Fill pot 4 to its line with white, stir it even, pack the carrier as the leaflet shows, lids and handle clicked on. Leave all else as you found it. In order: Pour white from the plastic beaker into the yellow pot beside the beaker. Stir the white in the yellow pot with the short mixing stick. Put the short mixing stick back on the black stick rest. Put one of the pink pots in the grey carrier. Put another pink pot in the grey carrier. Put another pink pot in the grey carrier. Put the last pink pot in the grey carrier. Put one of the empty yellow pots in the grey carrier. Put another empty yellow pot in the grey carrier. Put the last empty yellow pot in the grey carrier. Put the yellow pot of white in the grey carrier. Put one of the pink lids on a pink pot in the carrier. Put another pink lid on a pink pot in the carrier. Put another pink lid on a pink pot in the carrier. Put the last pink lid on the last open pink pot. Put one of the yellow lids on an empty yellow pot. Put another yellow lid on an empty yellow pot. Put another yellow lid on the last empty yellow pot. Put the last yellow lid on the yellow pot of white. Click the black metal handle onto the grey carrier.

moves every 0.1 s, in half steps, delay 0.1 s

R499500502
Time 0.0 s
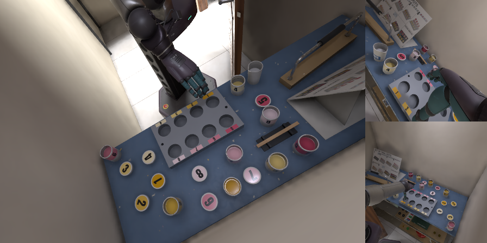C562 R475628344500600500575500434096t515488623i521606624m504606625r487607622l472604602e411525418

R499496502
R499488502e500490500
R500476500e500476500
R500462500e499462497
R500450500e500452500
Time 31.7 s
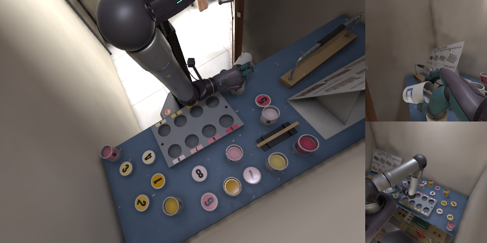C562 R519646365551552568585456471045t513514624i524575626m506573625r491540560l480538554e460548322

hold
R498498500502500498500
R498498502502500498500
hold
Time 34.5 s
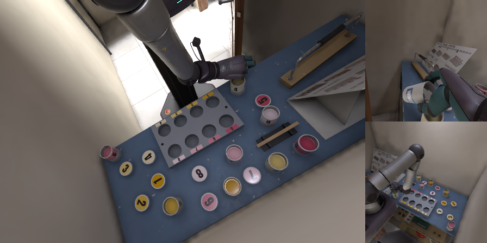C562 R520646367540580545592463484045t513514624i524575626m506573625r491540560l480538554e464532326

hold
hold
hold
hold
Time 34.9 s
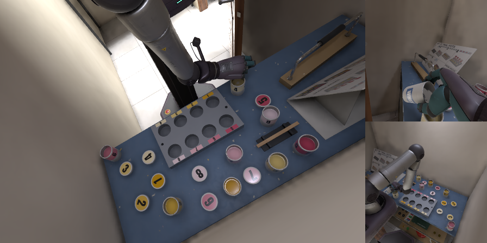C562 R520646367540580545592463484045t513514624i524575626m506573625r491540560l480538554e464532326

hold
hold
hold
hold
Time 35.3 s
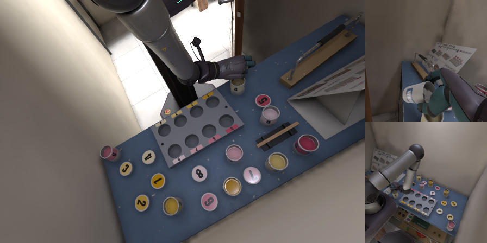C562 R520646367540580545592463484045t513514624i524575626m506573625r491540560l480538554e464532326

hold
hold
hold
hold
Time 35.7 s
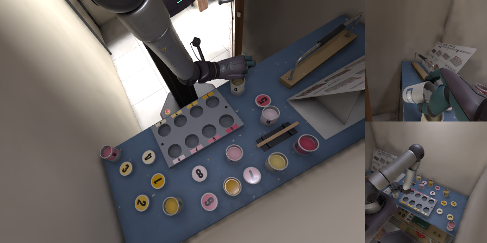C562 R520646367540580545592463484045t513514624i524575626m506573625r491540560l480538554e464532326

hold
hold
hold
hold
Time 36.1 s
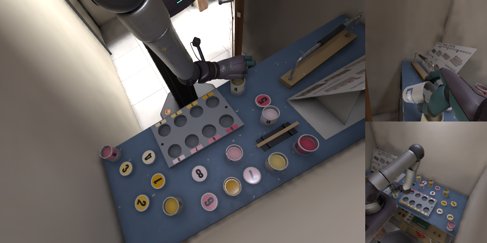C562 R520646367540580545592463484045t513514624i524575626m506573625r491540560l480538554e464532326

hold
hold
hold
hold
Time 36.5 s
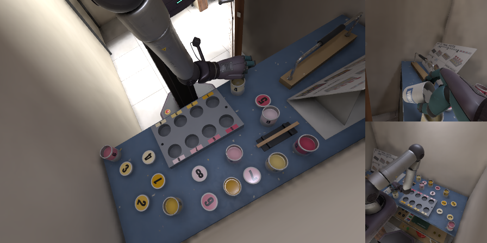C562 R520646367540580545592463484045t513514624i524575626m506573625r491540560l480538554e464532326

hold
hold
hold
hold
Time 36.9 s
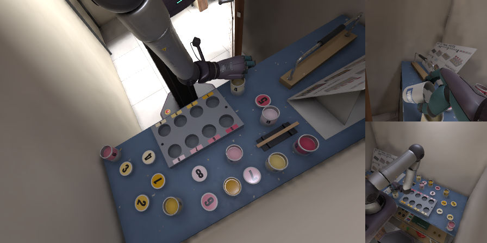C562 R520646367540580545592463484045t513514624i524575626m506573625r491540560l480538554e464532326

hold
hold
hold
hold
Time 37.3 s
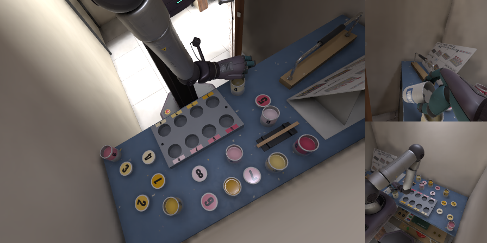C562 R520646367540580545592463484045t513514624i524575626m506573625r491540560l480538554e464532326

hold
hold
hold
hold
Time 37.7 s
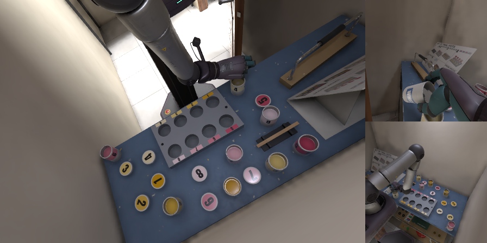C562 R520646367540580545592463484045t513514624i524575626m506573625r491540560l480538554e464532326

hold
hold
hold
hold
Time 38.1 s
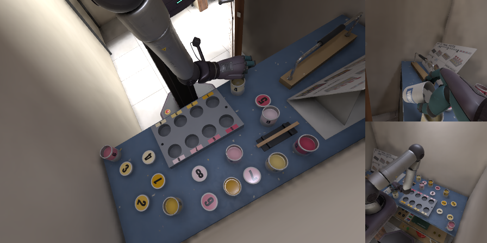C562 R520646367540580545592463484045t513514624i524575626m506573625r491540560l480538554e464532326

hold
hold
hold
hold
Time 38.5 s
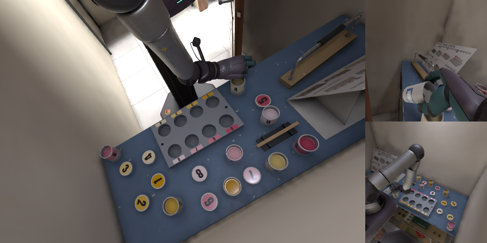C562 R520646367540580545592463484045t513514624i524575626m506573625r491540560l480538554e464532326

hold
hold
hold
hold
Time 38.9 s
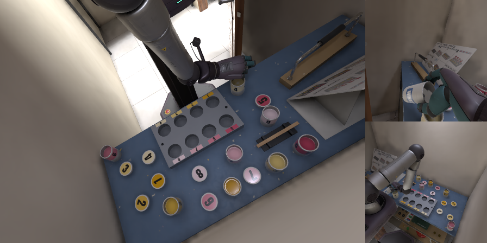C562 R520646367540580545592463484045t513514624i524575626m506573625r491540560l480538554e464532326

hold
hold
hold
hold
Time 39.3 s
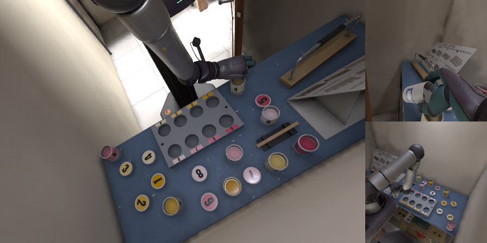C562 R520646367540580545592463484045t513514624i524575626m506573625r491540560l480538554e464532326

hold
hold
hold
hold
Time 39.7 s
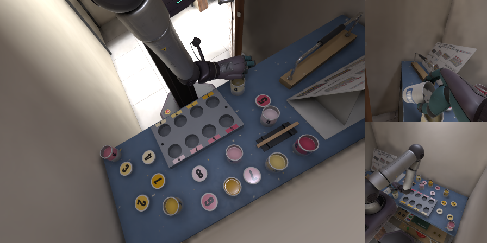C562 R520646367540580545592463484045t513514624i524575626m506573625r491540560l480538554e464532326

hold
R499494504491498504500
R503490507480498511500
R504484511467498516500
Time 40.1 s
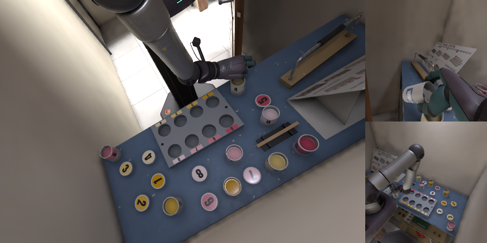C562 R520646367539581544592464485045t513514624i524575626m506573625r491540560l480538554e464531326

R506480513456500520500
R505478517449500525500
R506476521446500527500
R506476523444500528500
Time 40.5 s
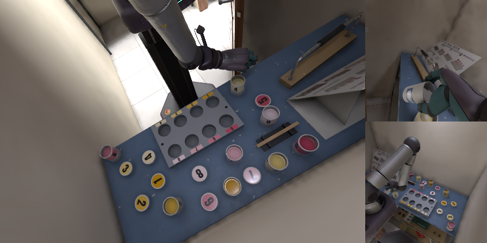C562 R521644368529593524596472493045t513514624i524575626m506573625r491540560l480538554e470520331

R508476522444500528500
R511480518446506529500
R518486515450516528500
R527504509463534524500
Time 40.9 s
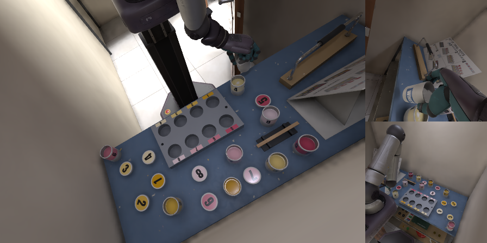C562 R522640370513599493599487499045t513514624i524575626m506573625r491540560l480538554e489508348

R538522501474548518500
R543536498483558513500
R545540496488562510500
R545542498488560508500
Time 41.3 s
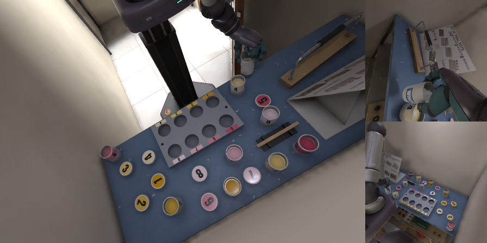C562 R527643370496597475597498477045t513515624i524575626m506573625r491540560l480538554e507507367

R541542499490556508500
R531548499493542505500
R518550499495528503500
R508538499
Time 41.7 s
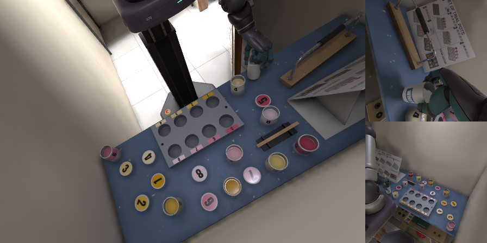C562 R534650370482595473585501447045t513515624i524575626m506573625r491540560l480538554e517514379

hold
hold
hold
hold
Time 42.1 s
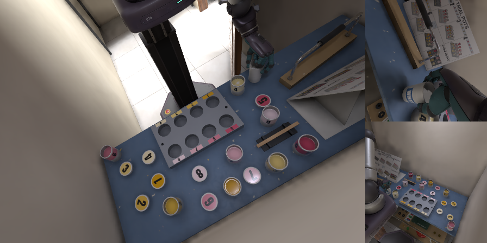C562 R535655370480594473582501442045t513515624i524575626m506573625r491540560l480538554e520519380

hold
hold
R496502499
R496506499500502500500
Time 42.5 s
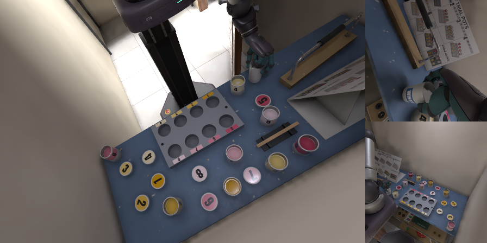C562 R535655370480594473582500442045t513515624i524575626m506573625r491540560l480538554e520519380

R496510499
R498510500
R498510502
R498508502498500498500
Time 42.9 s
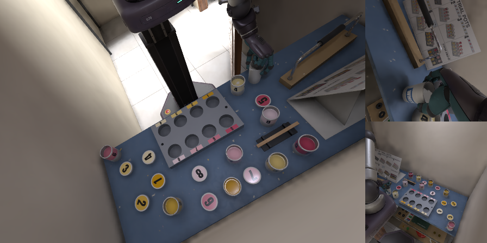C562 R535657369480594473581501442045t513515624i524575626m506573625r491540560l480538554e521521380

R498506502
hold
hold
R498498502
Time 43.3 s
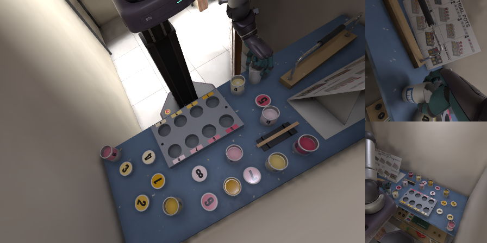C562 R535658369481594472581499442044t513514624i524575626m506573625r491540560l480538554e521522380

hold
hold
hold
hold
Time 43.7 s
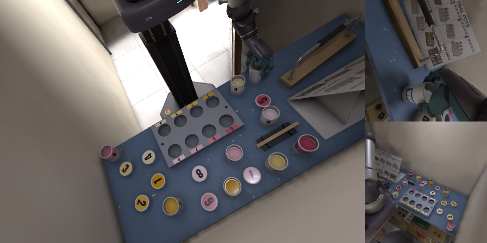C562 R535658369481594472581499442044t513515624i524575626m506573625r491540560l480538554e521522380

hold
Rt502520497i499490498m500491497
Rt499500500i500499500m500499500
Rt500498500i500502500m500502500
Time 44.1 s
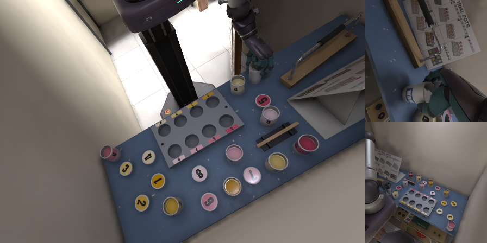C562 R535658369481594472581499442045t513514624i524575626m506573625r491540560l480538554e521522380

Rt500497500i500504500m500504500
Rt501493500i500510500m500512500r500500501l500500501
Rt502482499i500520500m500522500r500500502l500500503
Rt502487500i500516500m500517500
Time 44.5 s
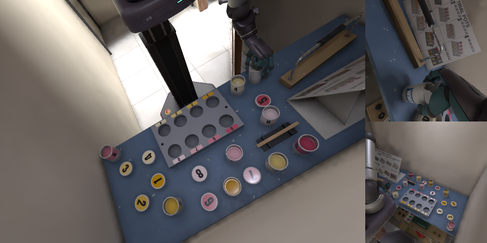C562 R535658370481594472581500442055t513510625i524580626m506579626r491540561l480538555e521522380

Rt501494499i500508499r500500502l500501503
Rt501500500r499500502l500501503
Rt500501500l500500501
Rr500500502l500500501
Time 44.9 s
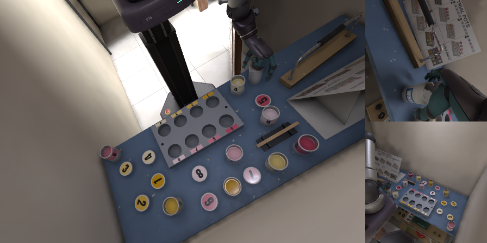C562 R535658370481594472581500442083t515498624i524595625m506595626r490540564l479539558e521522380

Rr500500502
R498496502
hold
R496486501
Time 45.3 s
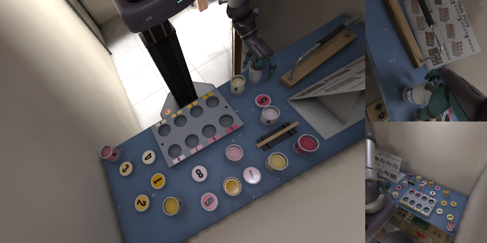C562 R535658370481594472581500442083t515498624i524595625m506595626r490540566l479539559e521522380

R496466501
R498448500
R498436500
R498446500
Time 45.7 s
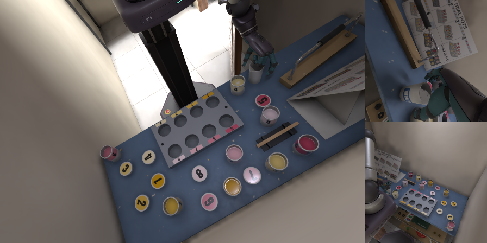C562 R535653370481594472581499442083t515498624i524595625m506595626r490540566l479539559e519517381

R498466502
hold
hold
hold
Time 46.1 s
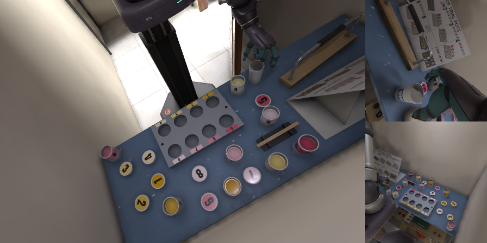C562 R535646370481594473581500442083t515498624i524595625m506595626r490540566l479539559e516510382

R499476492500502500500t500506500i500493500m500495500
R506458481502504498500t500512500i500487500m500488500
R518470446505512493500t500512500i500487500
R530498416508520487500t500512500i500487500m500488500
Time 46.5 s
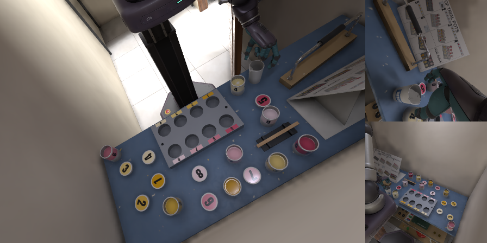C562 R535643368481594473581500441071t515504624i524588625m506590626r490540566l479539559e514507382

R540526391509524483500t500511500i500493500m500488500
R544538382511526484500t500509500i500495500m500494500
R544542380511526482500t500502500i500496500m500495500
R544542380511526482500t500502500
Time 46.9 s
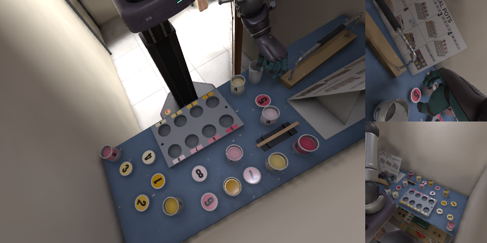C562 R542646352485597480572497431044t515518624i524576625m506576626r490540566l479539559e511510372

R542542382509528481500t500503500m500496499
R542542382509528481500t501514498i499494499m500492498r500501498l500501498e488562435
R542542382509526481500t500504500i500498500m500498500r500501500l500501500e487564439
R541540386509526481500t500498500i500501500m500503500r500500501l500500501e488566445
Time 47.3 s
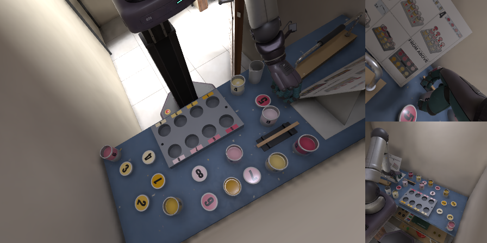C562 R550654332493599489560495420034t515523624i524572625m506571625r490540565l479539559e510519361

R536536401509522485500
R529528420506518487500
R517516450t500498500
R506506477501506494500
